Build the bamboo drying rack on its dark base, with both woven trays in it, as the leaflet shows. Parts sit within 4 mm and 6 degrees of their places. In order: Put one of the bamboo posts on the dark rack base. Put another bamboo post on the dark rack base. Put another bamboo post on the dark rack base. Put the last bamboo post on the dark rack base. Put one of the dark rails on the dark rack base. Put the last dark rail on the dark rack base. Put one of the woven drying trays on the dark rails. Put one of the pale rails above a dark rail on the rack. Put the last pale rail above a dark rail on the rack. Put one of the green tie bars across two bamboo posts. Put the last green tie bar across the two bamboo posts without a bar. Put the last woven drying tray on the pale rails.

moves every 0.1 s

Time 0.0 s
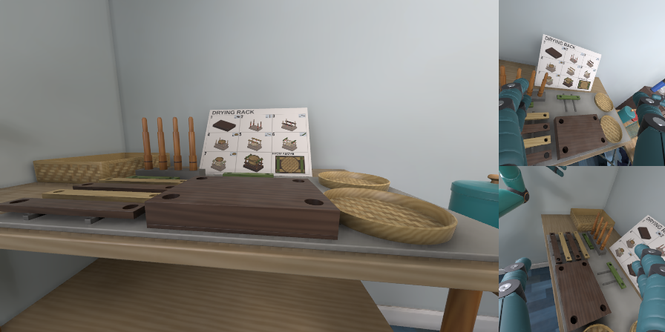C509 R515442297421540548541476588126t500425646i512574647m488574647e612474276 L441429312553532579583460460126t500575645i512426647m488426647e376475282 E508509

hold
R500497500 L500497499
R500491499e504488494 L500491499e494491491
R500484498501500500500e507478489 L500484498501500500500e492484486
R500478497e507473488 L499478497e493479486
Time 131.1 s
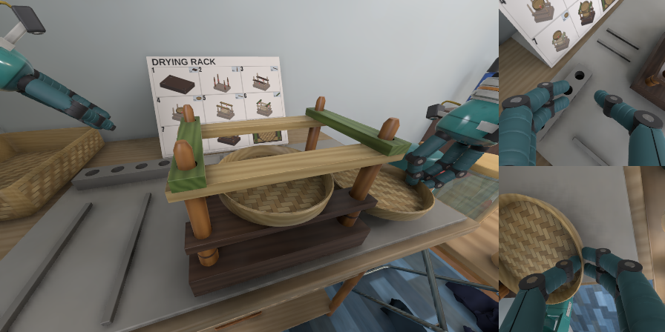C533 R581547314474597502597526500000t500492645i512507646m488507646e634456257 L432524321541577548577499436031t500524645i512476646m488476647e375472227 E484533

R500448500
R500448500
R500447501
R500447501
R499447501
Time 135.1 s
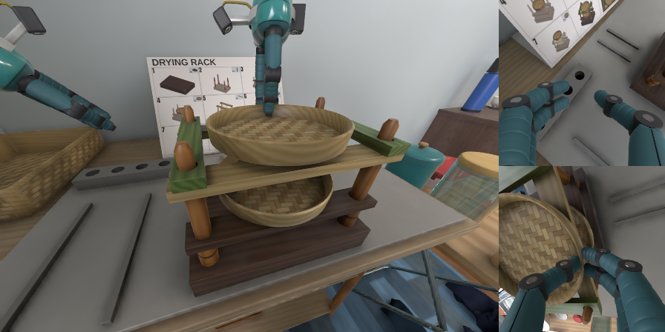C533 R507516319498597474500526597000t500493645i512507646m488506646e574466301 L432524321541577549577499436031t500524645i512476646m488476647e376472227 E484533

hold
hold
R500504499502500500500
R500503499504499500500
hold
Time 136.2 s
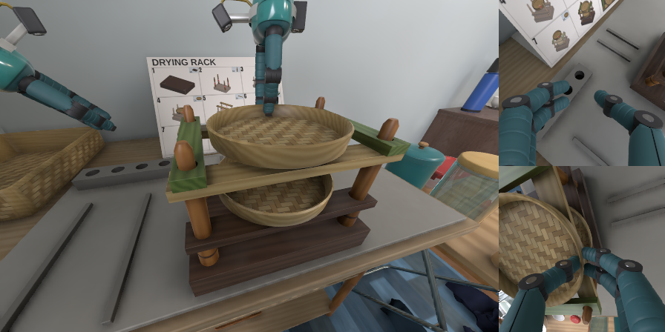C533 R506516319498598478499522598000t500492645i512507646m488507646e576465301 L433524321541577548577499436031t500524645i512476646m488476647e376473227 E484533

R501496501t500498500i500502500m500502500
R503486504501501501500t500497500i500503500m500503500
R508476507502503502500t500497500i500504500m500504500
R520480507504508504500t500493500i500507500m500507500
R532491507506513507500
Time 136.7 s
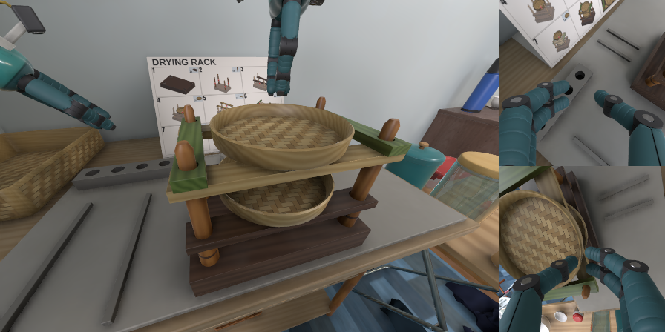C533 R513508322492598483507518598011t500485645i512513647m488513646e582462300 L432524321541577549577499436031t500524645i512476646m488476647e376472227 E484533

R537496507507515508500t500496500e552495482
R537495507508515508500i500502500m500502501
R536496506508515508500
R536498506508515508500
R536499506507515508500
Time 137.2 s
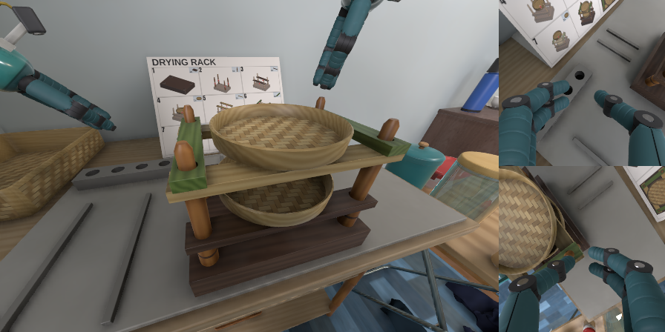C533 R533505326474597504534506594016t500483645i512516647m488516647e609459287 L432524321541577549577499436031t500524645i512476646m488476647e376472227 E484533

R536500506507515508500
R536502506508515508500
R536503506508515508500
R536504506508515508500
R535506506508515508500
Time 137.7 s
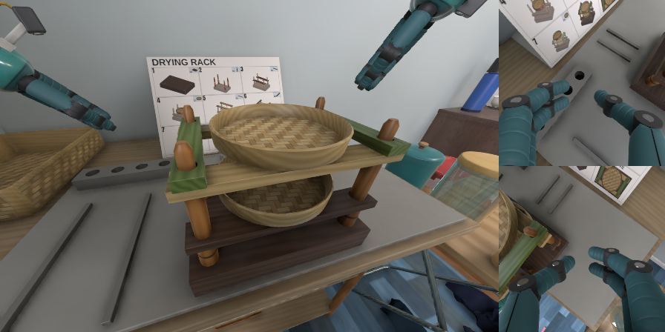C533 R553507330464589527559500581016t500483645i512516647m488516647e628454266 L432524321541577549577499436031t500524645i512476646m488476647e376473227 E484533

R535508506508515508500
R535509506507515508500
R534509506507514508500
R532508506507513507500
R526507504506511506500
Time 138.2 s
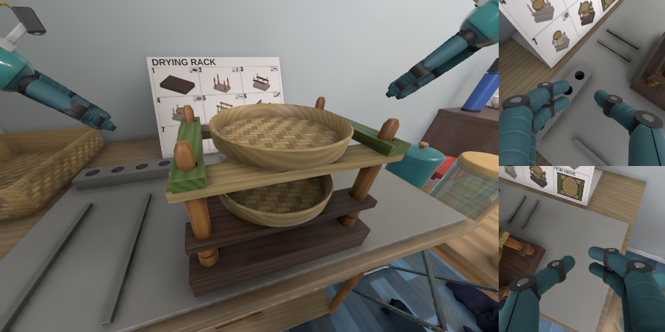C533 R570511334462579547577500563016t500483645i512516647m488516647e635445248 L432524321541577548577499436031t500524645i512476646m488476647e376473227 E484533

R518505503505508504500
R510502502502505502500
hold
R500500500500500500500
hold
R499500499
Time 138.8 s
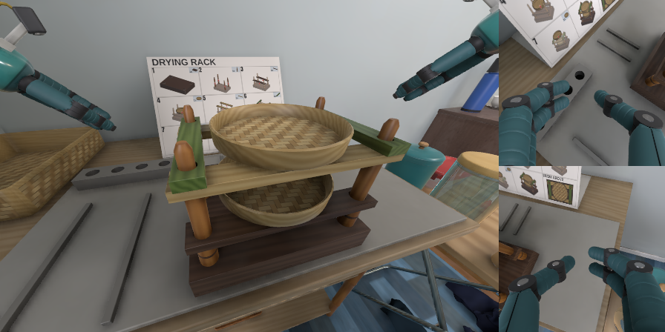C533 R575512335462576553582500557016t500483645i512516647m488516647e635442245 L432524321541577548577499436031t500524645i512476646m488476647e376472227 E484533

R492499498497497498500
R483498497495494496500
R473497496492491495500
R468495495490489493500
R465494494489488492500e489519535 Le500501500
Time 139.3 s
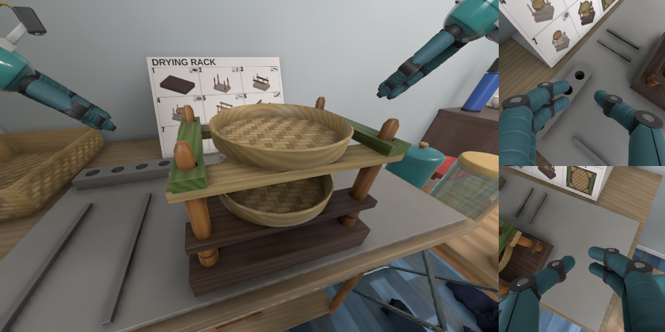C533 R562510332463585537572502569016t500483645i512516647m488516647e634448253 L432524321541577548577499436031t500524645i512476646m488476647e376472227 E484533

R463494493489488493500 Le500497501
R463494493489488493500
R464495493489488493500
R463494493490488493500
R463495493489488492500
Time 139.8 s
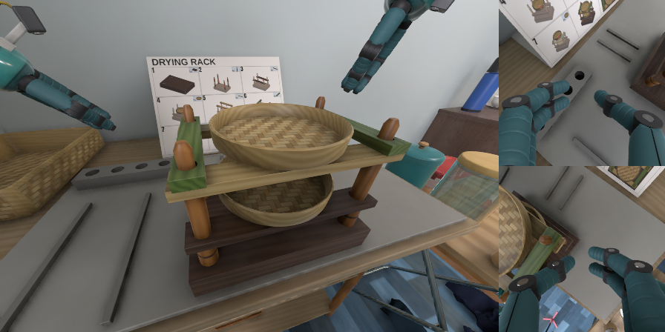C533 R542507327470595510555509583016t500483645i512516647m488516647e621457275 L433524321541577548577499436031t500524645i512476646m488476647e375472227 E484533

R464495494489488492500
R463495494489488493500
R463495493489488493500
R463496493490488493500
R464498493490488493500
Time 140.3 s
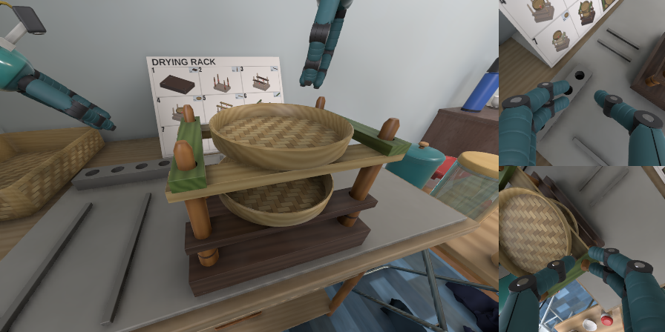C533 R521505323485598484537521591016t500483645i512516647m488516647e597461294 L433524321541577548577499436031t500524645i512476646m488476647e376472227 E484533

R467501492490489493500
R479511492494494496500
R491521493498498499500
R499523495e501508500
R500517498
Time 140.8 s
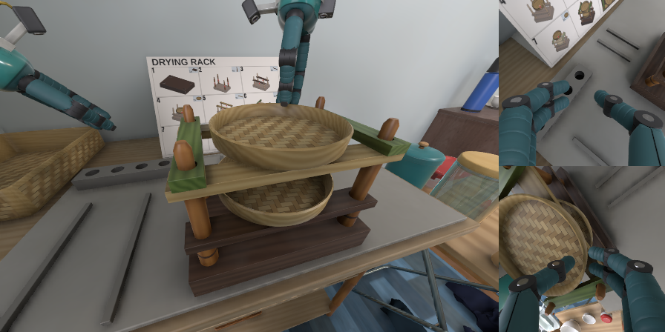C533 R514512319492597475530526592016t500483645i512516647m488516647e584465299 L432524321541577549577499436031t500524645i512476646m488476647e375472227 E484533

R500509500
hold
hold
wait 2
R499500498
R498500495
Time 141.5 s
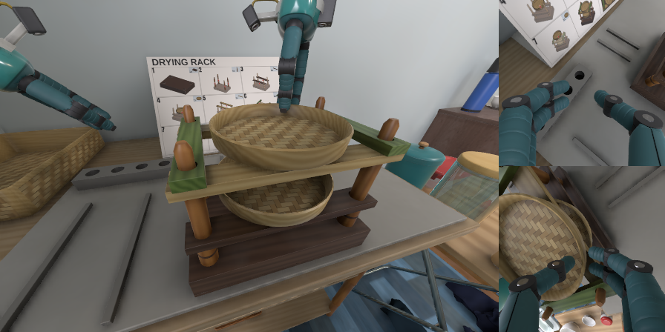C533 R514514319491597476531526592016t500483645i512516647m488516647e585465299 L432524321541577548577499436031t500524645i512476646m488476647e376472227 E484533

R497500494
R498500496
R499500498
hold
hold
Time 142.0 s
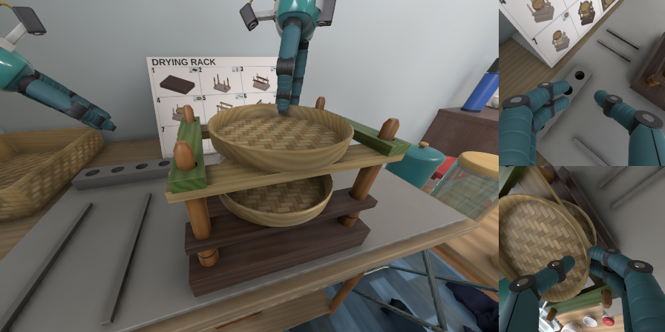C533 R513514317491597476531526592017t500483645i512516647m488516647e585466299 L432524321541577548577499436031t500524645i512476646m488476647e376472227 E484533

R500495502
R502489505
R506480505502501501500
R512475504504504502500
R523479506507507504500
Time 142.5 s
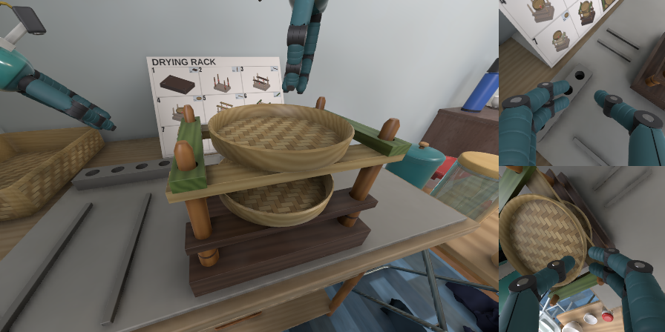C533 R517505319488597480534523591017t500483645i512516647m488516647e588462298 L433524321541577549577499436031t500524645i512476646m488476647e376472227 E484533

R533488508509510506500
R537493508510512507500
R537496508510512507500
R536500508510511507500
R536503508511511507500
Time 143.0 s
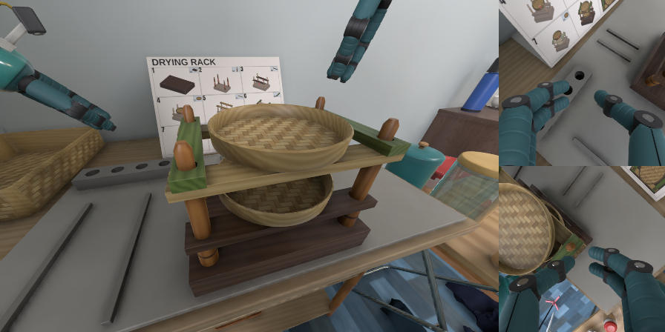C533 R535502324474597501549512586017t500483645i512516647m488516647e612459284 L432524321541577548577499436031t500524645i512476646m488476647e376472227 E484533

R536505508511512507500e537489463
R536507508510512507500
R536508508510512507500
R536510508511511507500
R535509508511511507500
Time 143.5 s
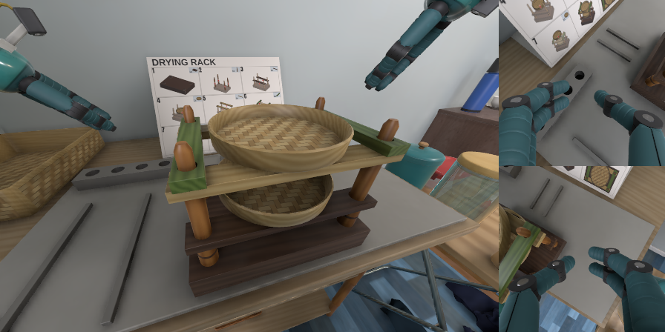C533 R557507330464588531568502573017t500483645i512516647m488516647e630452262 L432524321541577548577499436031t500524645i512476646m488476647e376472227 E484533

R535509508510512507500
R535508508510512507500
R532508507510510507500
R525506506508508505500
R517504505505506503500
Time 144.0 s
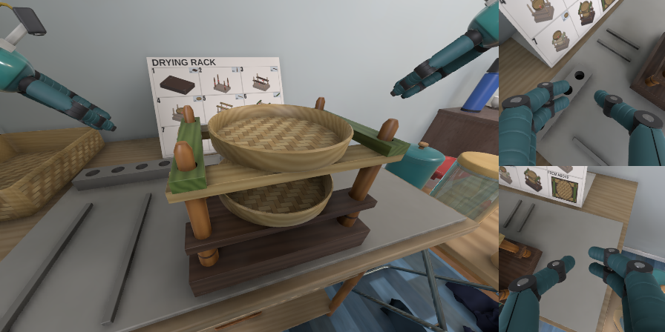C533 R573510334463577552581499559017t500483645i512516647m488516647e635443246 L432524321541577548577499436031t500524645i512476646m488476647e376472227 E484533

R509502503503503502500
R503501501
hold
hold
hold
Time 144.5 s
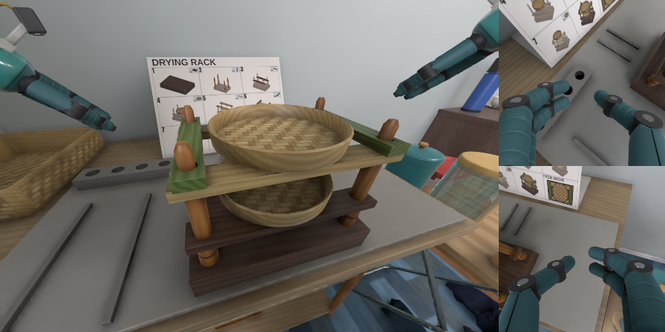C533 R575511335463576554582499558017t500483645i512516647m488516647e635442244 L432524321541577548577499436031t500524645i512476646m488476647e376472227 E484533

hold
hold
hold
hold
hold
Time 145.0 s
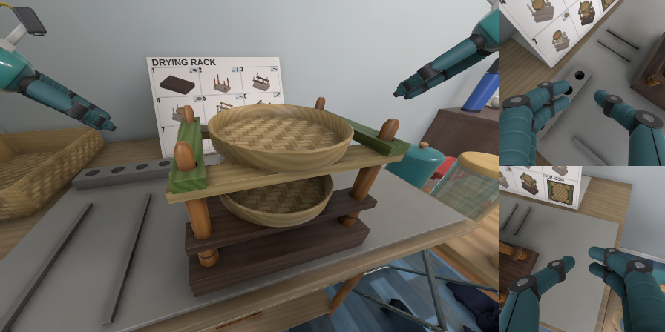C533 R575511335463576554582499558017t500483645i512516647m488516647e635442244 L432524321541577548577499436031t500524645i512476646m488476647e376472227 E484533

done
